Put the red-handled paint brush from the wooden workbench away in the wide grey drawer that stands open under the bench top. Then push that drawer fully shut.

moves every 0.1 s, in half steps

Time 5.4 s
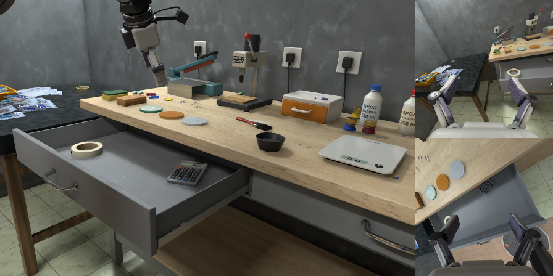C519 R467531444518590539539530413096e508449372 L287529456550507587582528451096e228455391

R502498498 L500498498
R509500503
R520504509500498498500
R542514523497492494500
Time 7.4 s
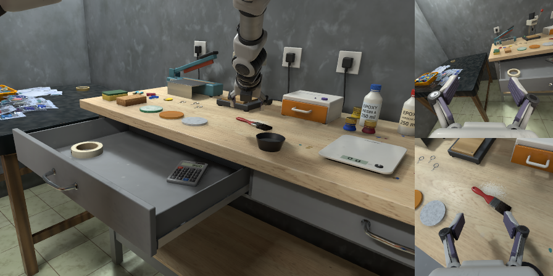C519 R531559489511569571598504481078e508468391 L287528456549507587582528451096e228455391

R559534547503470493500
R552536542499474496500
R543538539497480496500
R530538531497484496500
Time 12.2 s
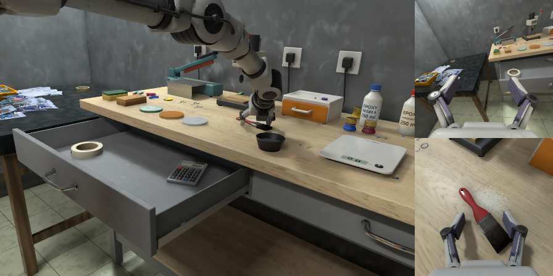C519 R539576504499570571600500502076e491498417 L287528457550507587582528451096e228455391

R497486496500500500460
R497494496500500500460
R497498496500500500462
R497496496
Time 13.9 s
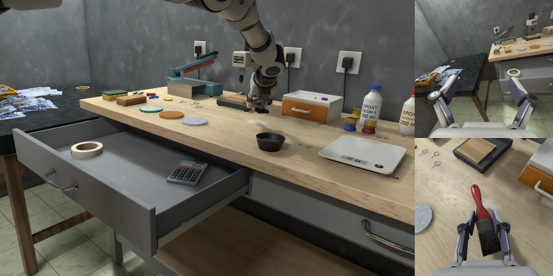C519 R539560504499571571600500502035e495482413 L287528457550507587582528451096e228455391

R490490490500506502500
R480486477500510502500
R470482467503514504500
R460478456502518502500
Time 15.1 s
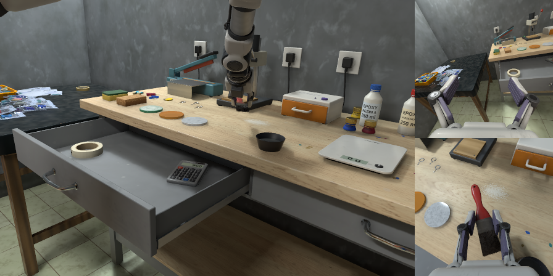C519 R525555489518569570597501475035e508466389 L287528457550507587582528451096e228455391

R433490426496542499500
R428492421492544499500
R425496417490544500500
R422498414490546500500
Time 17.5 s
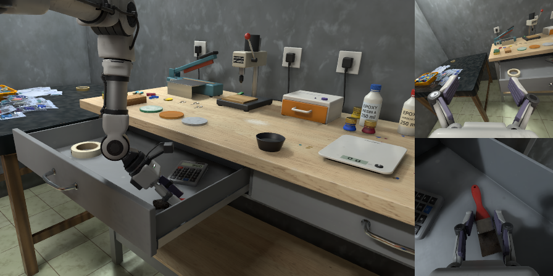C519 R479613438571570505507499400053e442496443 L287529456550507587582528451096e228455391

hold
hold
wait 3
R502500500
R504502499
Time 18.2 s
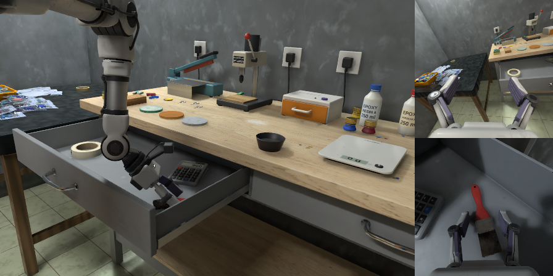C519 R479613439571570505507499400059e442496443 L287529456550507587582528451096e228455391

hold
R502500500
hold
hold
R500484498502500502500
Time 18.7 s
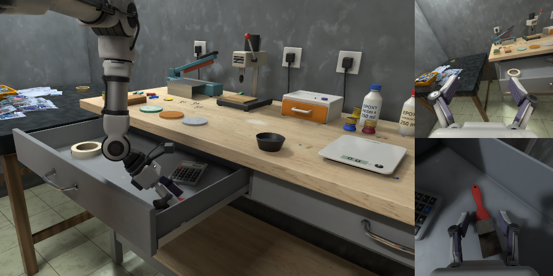C519 R480613439571570505507499400059e443497443 L287529456550507587582528451096e228455391

R502464498504498499500
R502430498506498497500
R501404496509500494497
R496382489515502491500
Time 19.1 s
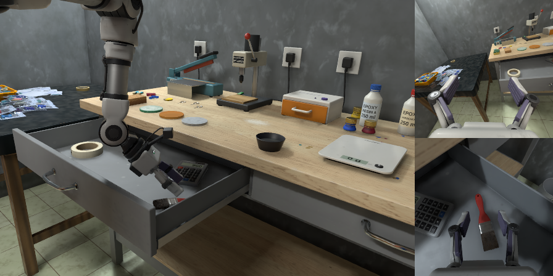C519 R479600439572569509508504400056e445487443 L287529457550507587582528451096e228455391

R491378473520504486486
R481388448521504480500
R473408423518504477486
R465434402517502471500
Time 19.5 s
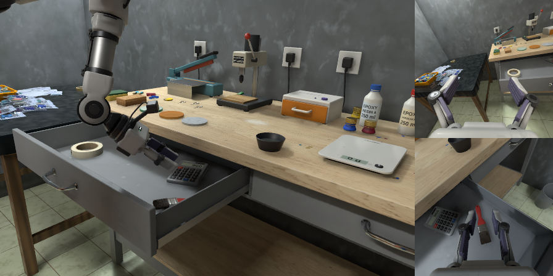C519 R476581431578561515507515401033e443473442 L287528456550507587582528451096e228455391

R459460389517498469487
R456480386521492466500
R456492386522488464488
R460496393525482467500
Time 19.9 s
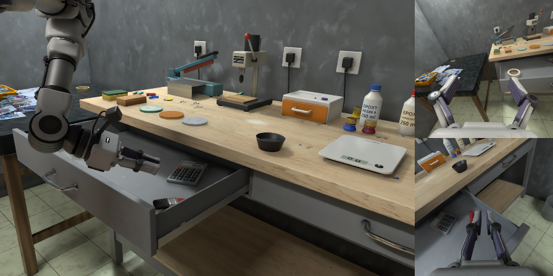C519 R468576410588541525515525404010e417492445 L286529457549507587582528451096e228455391

R460500395526478471490
R456510396523470482500
R452528399519466493500
R449556415519468507500
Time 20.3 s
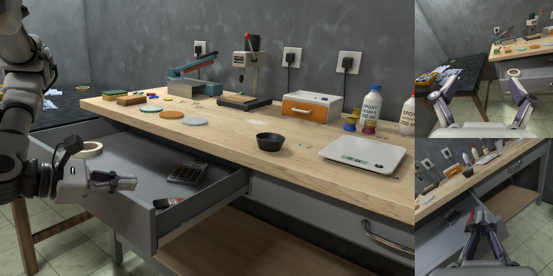C519 R458578390584525548538537415000e396525432 L286529456550507587582528451096e228455391

R451582441521474519500
R458604477526486522500
R466616502528494522500
R477612522523498518500
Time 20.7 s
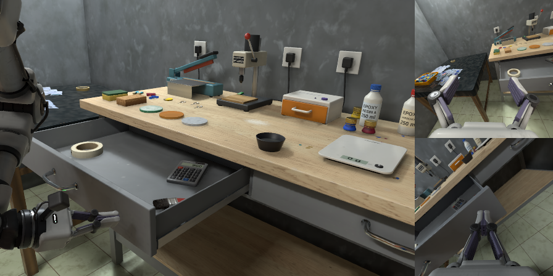C519 R450597386577525559539556426000e394544420 L286529456550507587582528451096e228455391

R489598530518500513500
R507572539512502508500
R522548543509502505500
R532524545504502501500
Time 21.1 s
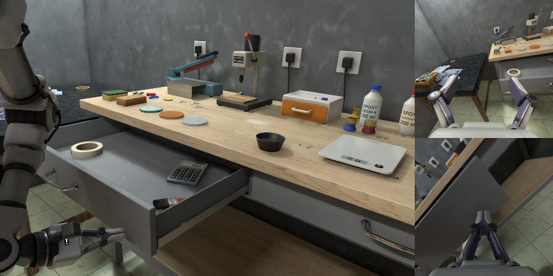C519 R452610393576523560536563431000e401548420 L286529456550507587582528451096e228455391

R536510543
R543502548
R553500560
R568500578
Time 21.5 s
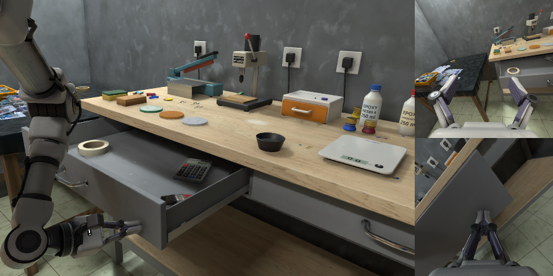C519 R460611403577522560536563431000e411545425 L286529456550507587582528451096e228455391

R578500590
R585500597
R587498597
R585498597
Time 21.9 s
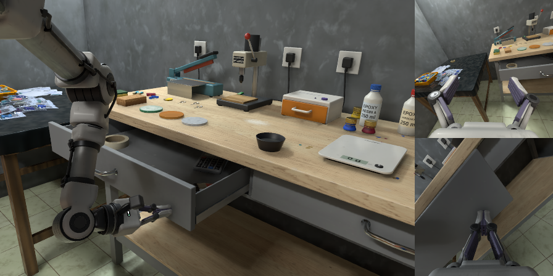C519 R475611422577523560536563431000e430536432 L287529457550507587582528451096e228455391

R585498597500500500500
R586498599
R585498597
R585498597
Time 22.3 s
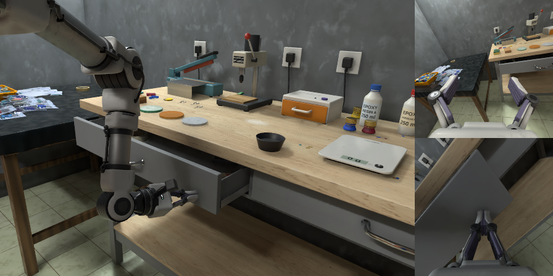C519 R492611440577522560536563431000e446526434 L287529456550507587582528451096e228455391

R585498595
R578498586
R566498576
R551498558
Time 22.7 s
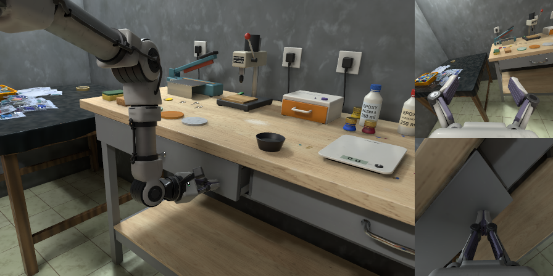C519 R506611457577522560536563431000e456521433 L287528457550507587582528451096e228455391

R538500544
R527500530
R518500521
R513498514
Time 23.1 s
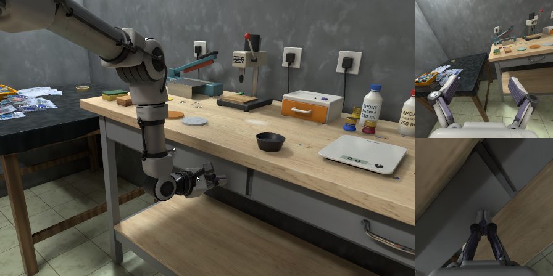C519 R511611463577522560536563431000e459521432 L287528457550507587582528451096e228455391

R510498509
R507500505
R502500500
hold
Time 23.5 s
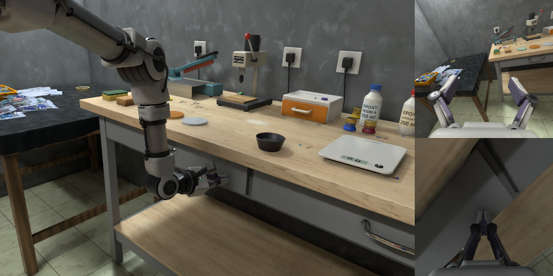C519 R512611464577522560536563431000e460521432 L287528456550507587582528451096e228455391

hold
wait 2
R490498490
R480496477500500500525
R460494456
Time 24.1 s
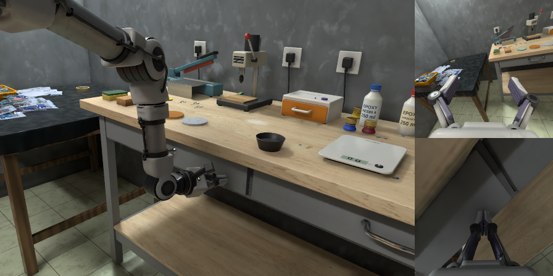C519 R510611463577523560536563431004e459521432 L287528457550507587582528451096e228455391

R446492442500500500540
R431492431500500500540
R431490429502500500540
R441492437502500500527
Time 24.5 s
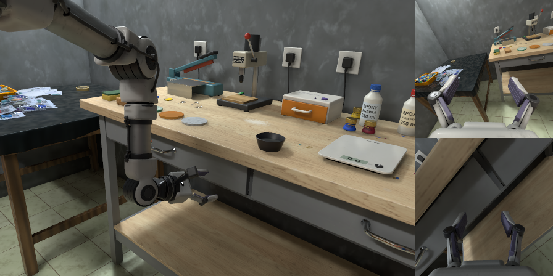C519 R499610451576523560535563431079e454520434 L287528456549507587582528451096e228455391

R455494453
R475496474
hold
hold
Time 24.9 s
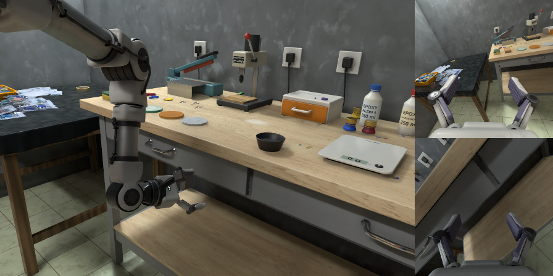C519 R493609445576523560536563431090e450522435 L287529456550507587582528451096e228455391

hold
hold
hold
hold
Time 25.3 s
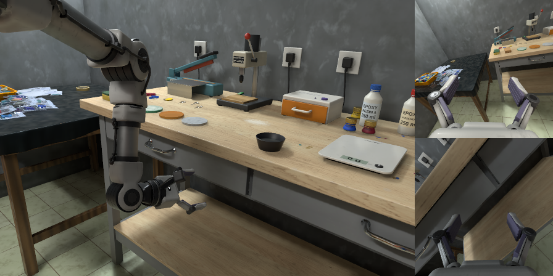C519 R493609445576523560536563431090e450522435 L287528456550507587582528451096e228455391

hold
hold
hold
hold
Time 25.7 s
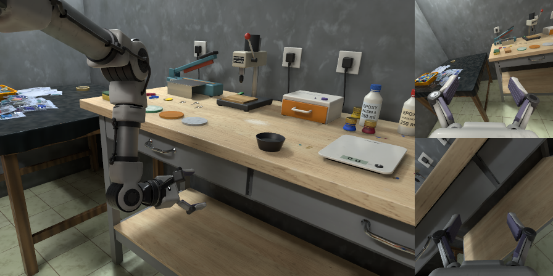C519 R493609445577523560536563431090e450522435 L287528456550507587582528451096e228455391

done
